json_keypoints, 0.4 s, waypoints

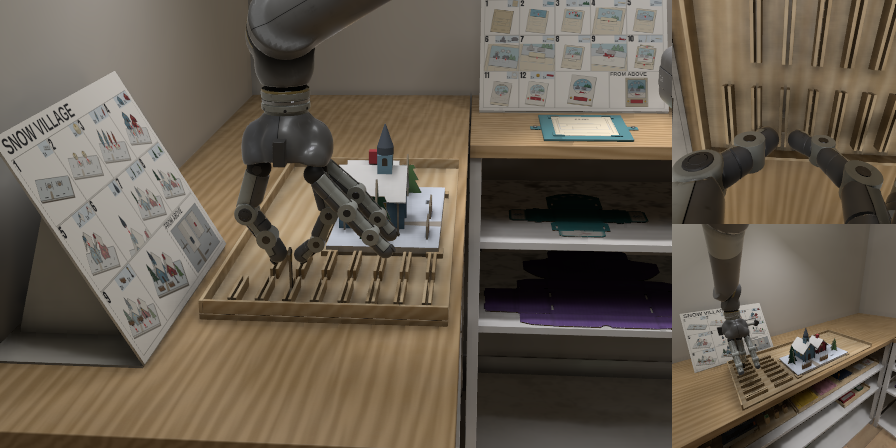R 678 244 79, 0 0 -100, -100 5 0, 8, tips 0 -17 176, 30 124 157, 0 14 178, -30 123 159. Base. Camera 524 1552 531, 7 -95 -31, -100 -7 -2
{"arm": {"points": [677.9, 244.1, 199.0, 692.3, 243.4, 79.1, 663.9, 244.9, 79.0], "thumb": [0.0, -17.4, 175.8], "index": [30.3, 124.1, 156.9], "middle": [0.0, 14.3, 177.6], "ring": [-30.3, 122.7, 158.9]}, "base": [0.0, 0.0, 0.000]}

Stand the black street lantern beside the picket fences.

{"arm": {"points": [677.9, 244.2, 199.2, 688.3, 243.7, 79.3, 667.9, 244.8, 79.2], "thumb": [0.0, -12.4, 175.9], "index": [30.3, 124.2, 156.7], "middle": [0.0, 10.3, 177.7], "ring": [-30.3, 124.7, 156.9]}}
